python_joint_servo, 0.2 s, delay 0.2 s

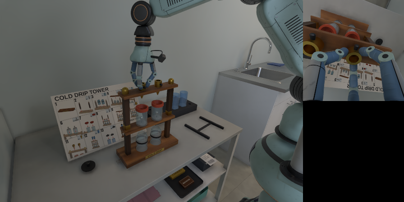R joints -40 30 76 0 69 -36, 430 378 348, -3 5 -100, 23 97 4, 25, tips 0 -21 146, 18 10 146, -18 10 146. Torso joints 308. Base. Camera -106 705 568, 74 -52 -42, -57 -82 3
arm.servo_j([-0.706, 0.527, 1.331, -0.006, 1.201, -0.631])
arm.gripper.move(0.025)
arm.move_thumb(0.000, -0.021, 0.146)
arm.move_index(0.018, 0.010, 0.146)
arm.move_middle(-0.018, 0.010, 0.146)
torso.move(0.308)
base.move(0.000, 0.000, 0.000)

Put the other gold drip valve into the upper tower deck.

arm.servo_j([-0.706, 0.528, 1.334, -0.006, 1.196, -0.631])
arm.gripper.move(0.011)
arm.move_thumb(0.000, -0.018, 0.145)
arm.move_index(0.014, 0.007, 0.145)
arm.move_middle(-0.014, 0.008, 0.145)
